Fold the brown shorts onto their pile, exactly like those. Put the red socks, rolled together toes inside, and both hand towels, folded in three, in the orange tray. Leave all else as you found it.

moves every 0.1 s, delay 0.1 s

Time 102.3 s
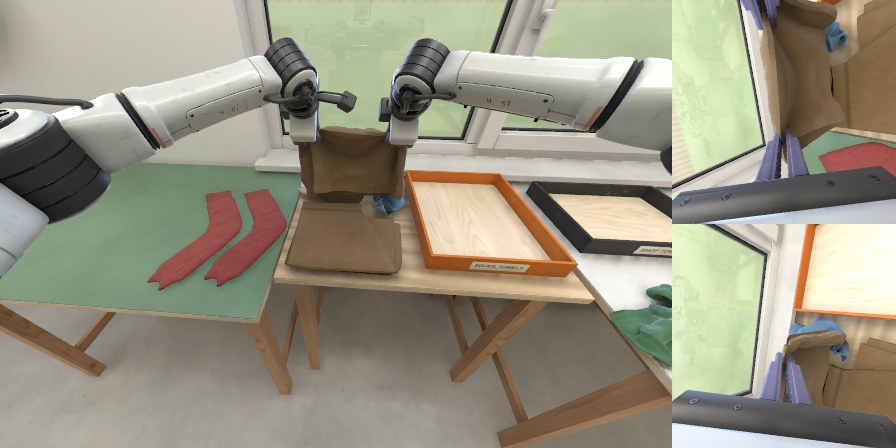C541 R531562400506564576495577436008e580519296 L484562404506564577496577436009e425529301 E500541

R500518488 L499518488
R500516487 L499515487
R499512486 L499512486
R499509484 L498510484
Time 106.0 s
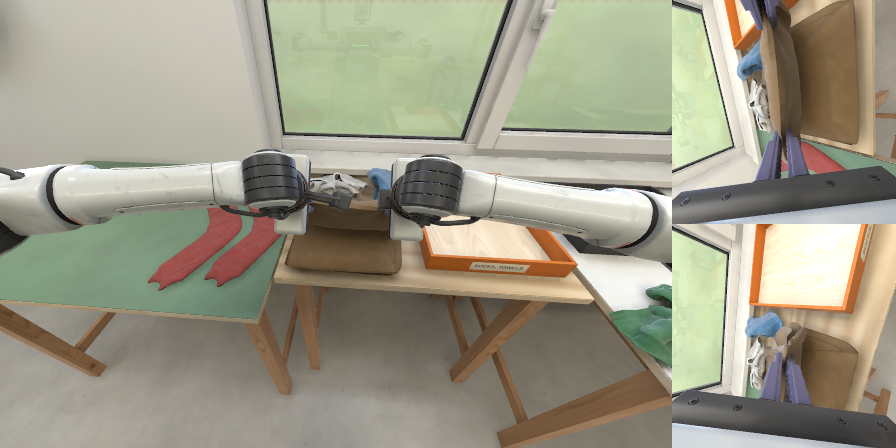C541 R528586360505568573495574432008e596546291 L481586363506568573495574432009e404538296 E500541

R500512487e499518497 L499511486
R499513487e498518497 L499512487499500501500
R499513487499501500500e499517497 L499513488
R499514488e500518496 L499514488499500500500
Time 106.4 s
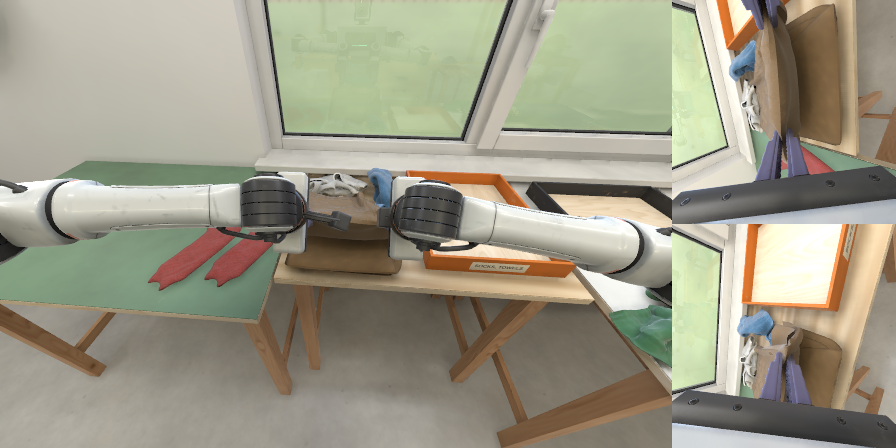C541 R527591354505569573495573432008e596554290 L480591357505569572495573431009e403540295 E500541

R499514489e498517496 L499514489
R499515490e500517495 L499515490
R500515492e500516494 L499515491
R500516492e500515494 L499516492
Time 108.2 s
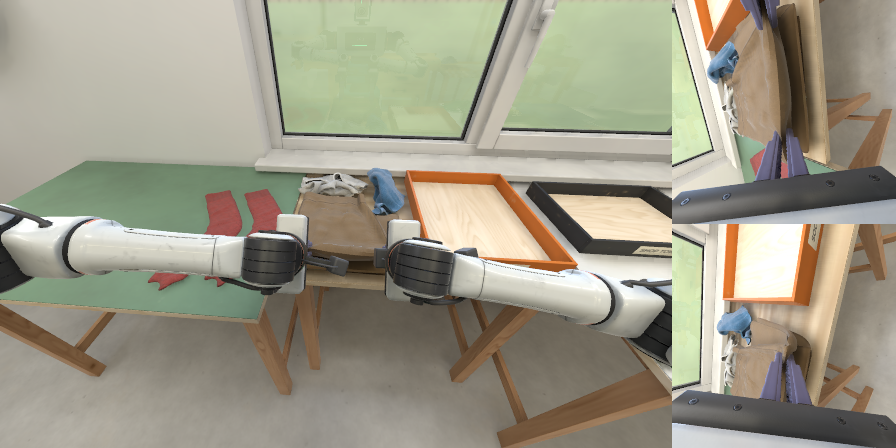C541 R526606345505570571495572430008e596569285 L479606349505570571495571430009e402548294 E500541

hold
L500501499
hold
hold
hold
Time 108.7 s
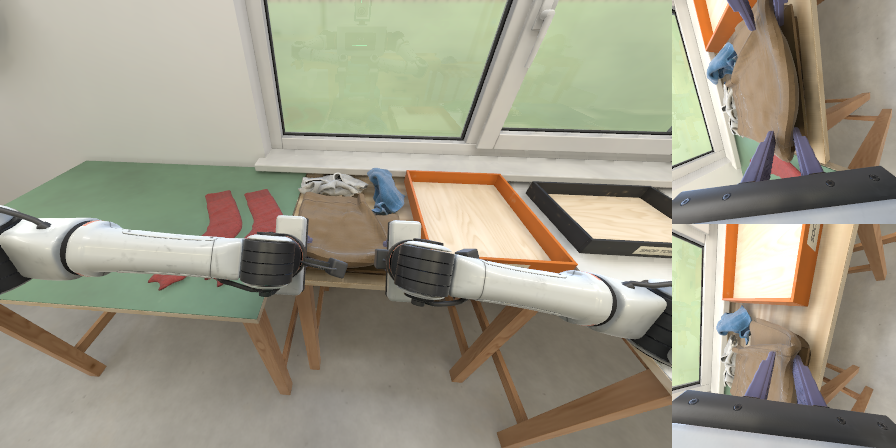C541 R527606345505570571495572430032e596569285 L479606348506570571495572430032e401548294 E500541

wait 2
R499496495499500500500 L500496496499500500500
R499492490498500500500 L499493491
R499489486498500500500 L499489487498500500500
R499486484497500500500 L499486485496500501500
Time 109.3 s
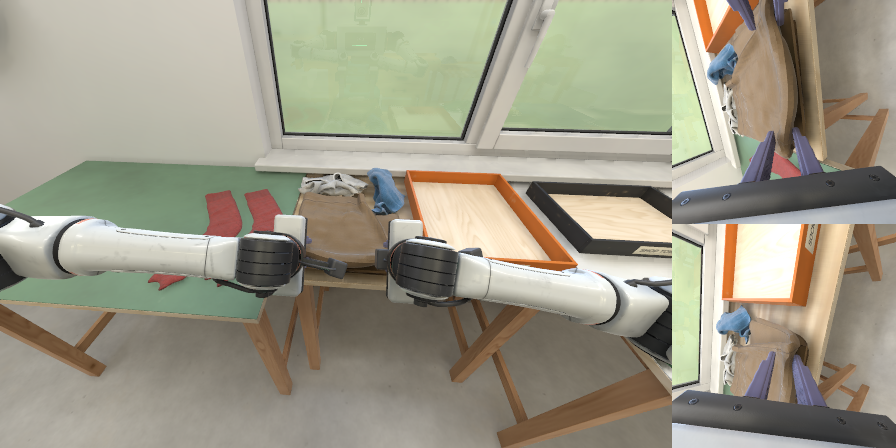C541 R526604342505571570495570429032e596568285 L479604346506571570495571429032e401547294 E500541

R499483484495500500500 L498482485495499501500
R500480486493500500500 L498480486493499500500
R503478490491500500500 L493478490491500501500
R506478492489500501500 L488478493490500501500
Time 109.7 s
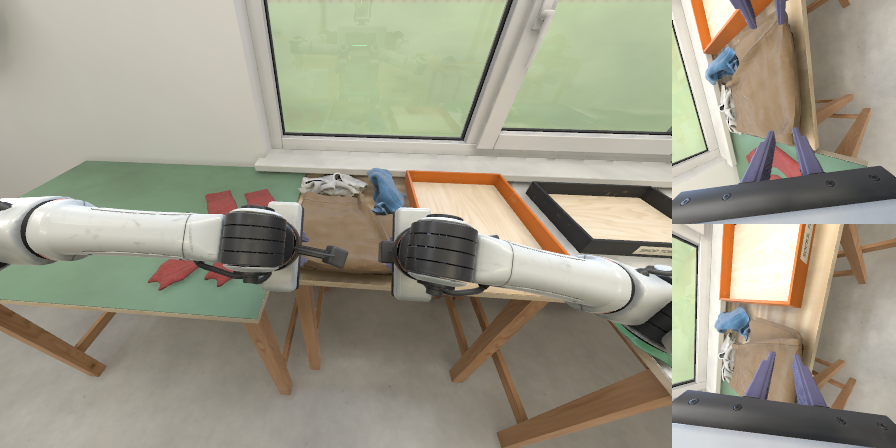C541 R526596336505577564495564423032e595566287 L478596339505577564494564423032e400542294 E500541

R509479494489500501500 L485479496489500501500
R511482496490500500500 L484481498489500501500
R511485497492497499500 L485484500492497499500
R510487499494494498500 L486487500494493498500
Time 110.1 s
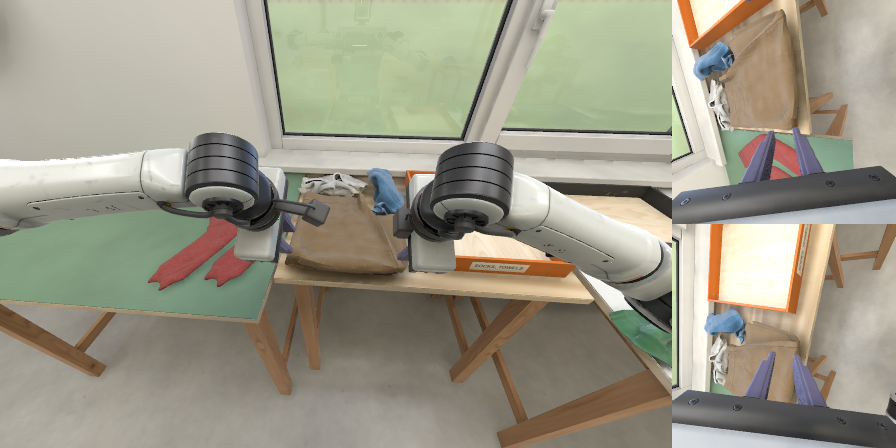C541 R530587333504586551495551414032e595560289 L471587338504586551494551414032e396535291 E500541

R510488500495492497500e511482498 L488488501495491497500
R510488500496491496500e511476498 L488489502496491497500
R510489500496491496500e513476496 L487490501496491497500
R510490500496491496500e513477495 L488489502496490496500
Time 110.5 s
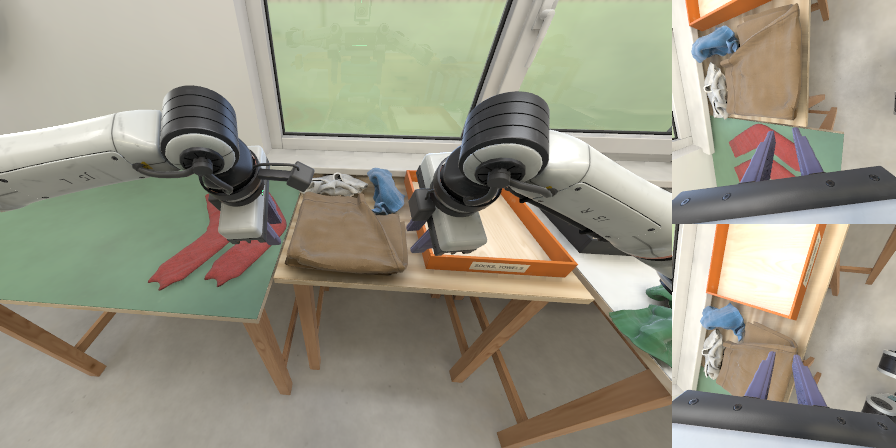C541 R535582333502589545509545411032e600552288 L466582338502589545508545411032e393533289 E500541

R510490500496491496500e511477495 L489489502497490496500
R510490500496490497500e509479494 L488491502497490497500
R510490501496490497500e511481493 L488491502496491497500
R511492501496491497500e508483494 L489492503496491496500e497496497
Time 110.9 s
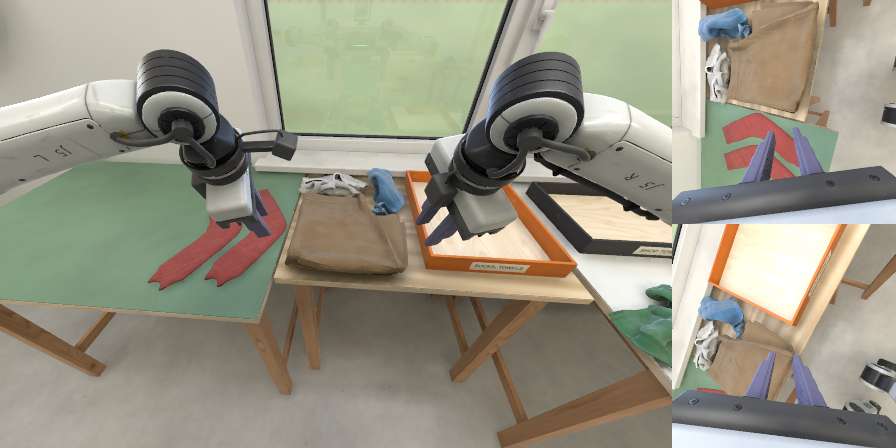C541 R539577333501592539524538411032e605543286 L461577339500592540524539411032e391531288 E500541

R511492502496491496500e506488495 L489492503496491496500e497494497
R510492502496491496500 L489492504496490497500
R511494502496491496500 L490495504496490497500
R511495503496491497500e505491495 L490495505496491497500
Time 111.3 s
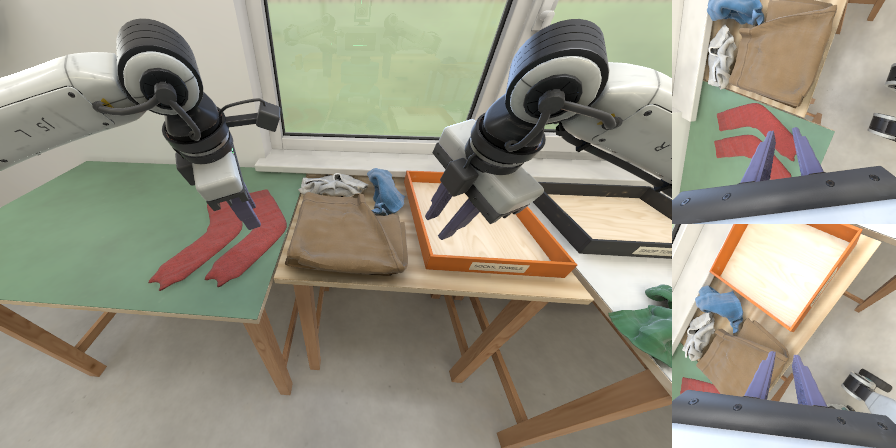C541 R544574334501594534539531413032e608537284 L456574340500594534539531413032e390530287 E500541

R511495504496491497500e506487494 L490495505496491496500
R511496504497491496500 L490496506497491496500
R511498504497492497500 L491498505497492497500
R509499504497493497500 L493499505497493498500
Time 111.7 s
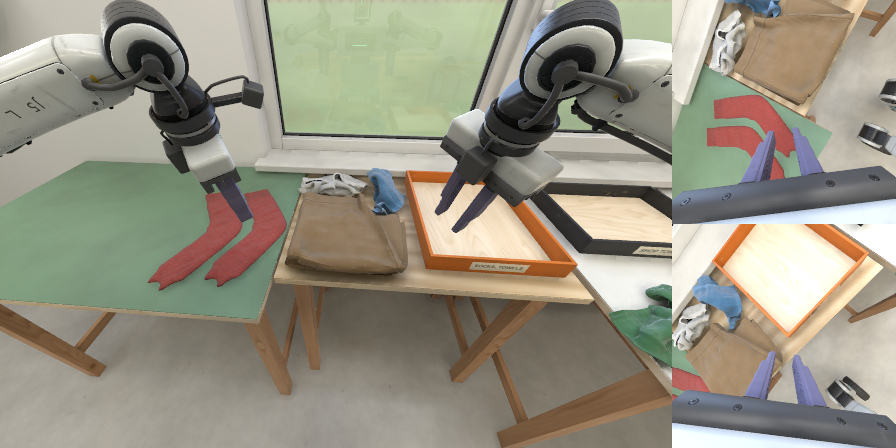C541 R549572335501596528553523419032e610533282 L451572343502596528553523418032e389529286 E500541

R507499503498495498500 L496499504498495499500
R504499503499496499500 L497500503499496499500
hold
R501500501
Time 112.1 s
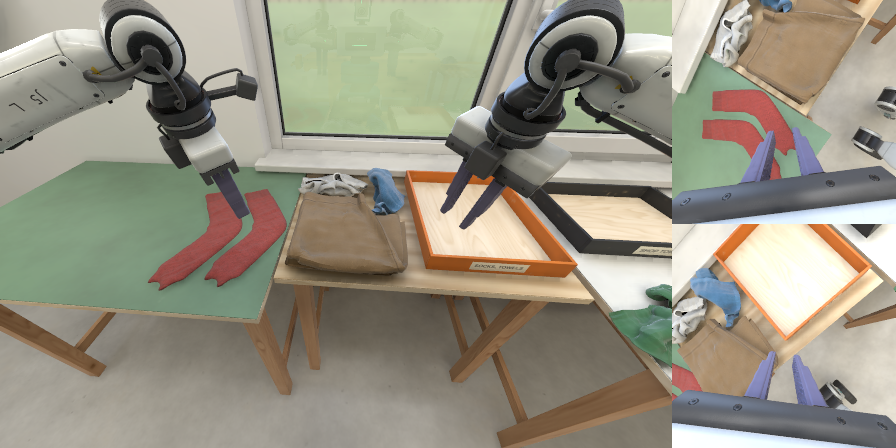C541 R551572337502597526559520422032e609533281 L449572344502597526559520422032e389529286 E500541

R500500500
hold
B500500501
B500500507
B500500518
B500500532
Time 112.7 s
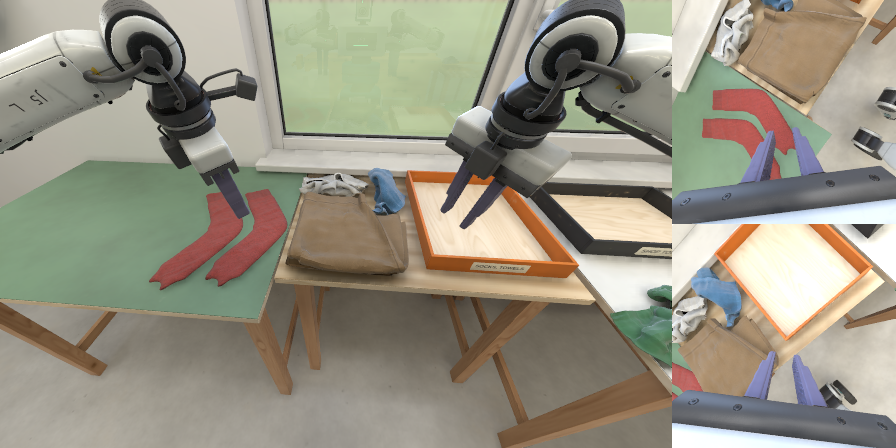C541 R551572337502597526559520422032e609533281 L449572344502597526559520421032e389529286 E500541

R499500500 L499500500 B500500544
L498500500 B500500554
R499500501 B500500562
B500500568
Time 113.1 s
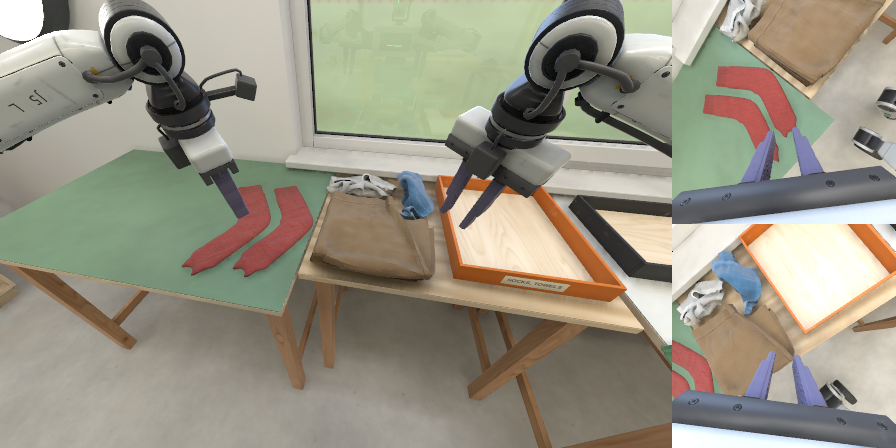C541 R551572337502597526559520422032e607533285 L449572344502597526559520422032e387529283 E500541

R499500500 B500500572
B500500574
B500500573
B500500569
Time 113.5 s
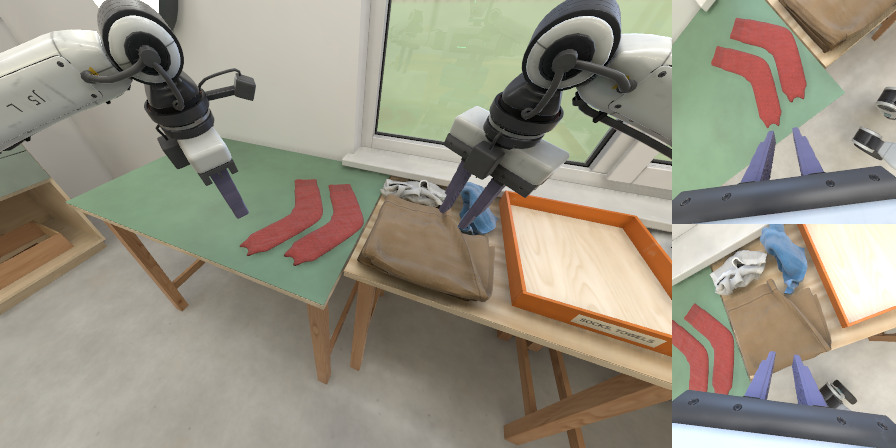C541 R551572337502597526559520422032e607533285 L449572344502597526559520421032e387529283 E500541

B500500563
B500500555
R501500500 B500500545
B500500533
